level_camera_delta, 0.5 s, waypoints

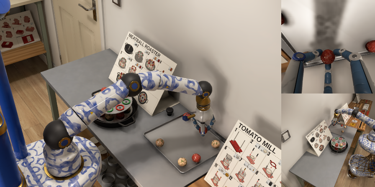R 297 1179 1256, 11 99 6, 17 -8 98, 33, tips 0 -25 146, 22 12 146, -21 12 146. Base. Camera 1235, 0 61 79, 100 0 0

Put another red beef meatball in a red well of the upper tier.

R312457555499497501485t500509497i488494494m512494495 B500500500
